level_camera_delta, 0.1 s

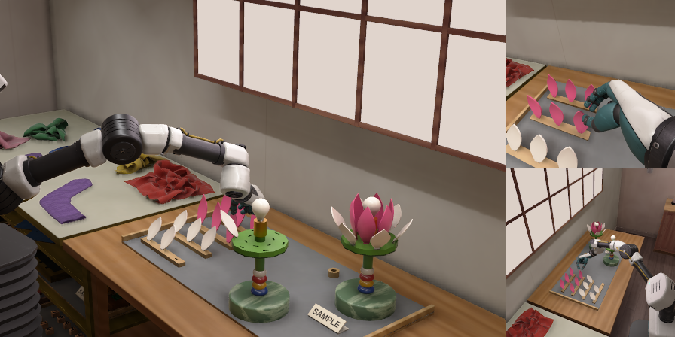R -33 791 1904, -35 81 47, 78 -3 62, 13, tips 15 33 125, 24 62 126, 7 60 126, -10 40 66, -21 39 59. Base. Camera 915, 0 33 94, 100 -1 0

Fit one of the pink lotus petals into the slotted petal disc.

R491518511500500500490t499504500i500493500m500494500r500500500l500500500 B500500500
